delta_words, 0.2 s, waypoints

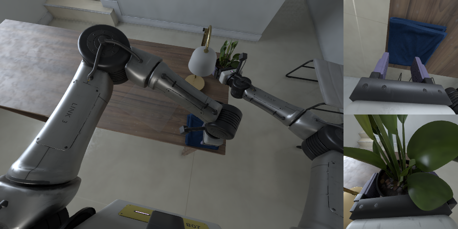R 266 508 470, -22 26 94, 97 0 23, 94. L 139 485 100, 0 100 0, 15 0 99, 54. Base. Camera 571, 0 93 36, 100 0 0

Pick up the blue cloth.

R right 0 ccw 1 close 22 L up 1 tipaway 0
